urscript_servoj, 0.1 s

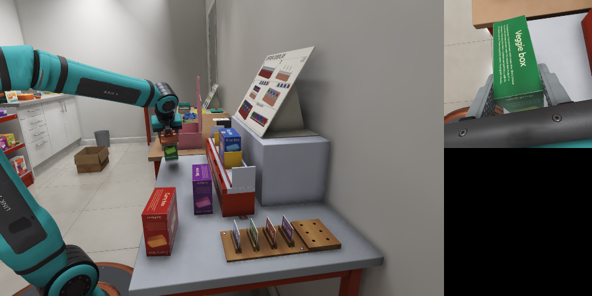R joints -53 -19 124 35 55 109, 262 442 139, -15 59 -79, 95 30 5, 53. Camera 563 -544 399, -8 95 -29, 100 7 -2
servoj([-0.9249, -0.3365, 2.1710, 0.6173, 0.9534, 1.8964])
rq_move(131)

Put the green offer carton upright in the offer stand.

servoj([-1.0738, -0.2674, 2.0337, 0.2348, 1.0965, 2.1989])
rq_move(155)
